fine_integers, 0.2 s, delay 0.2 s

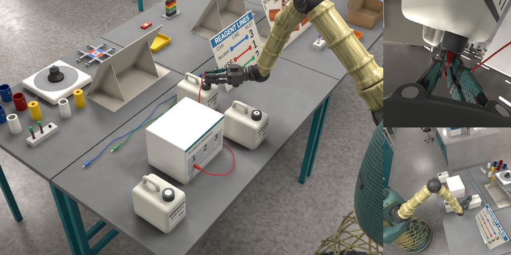R 757 -570 199, 99 17 -5, -17 99 0, 13. Base. Camera 680 1079 1396, 7 -74 -67, -100 -9 0
75685,-57022,19886,-1362,16147,1271,1326,0,0,0

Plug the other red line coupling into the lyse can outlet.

75698,-56983,19828,-1356,16150,1280,3994,-25,1,-5
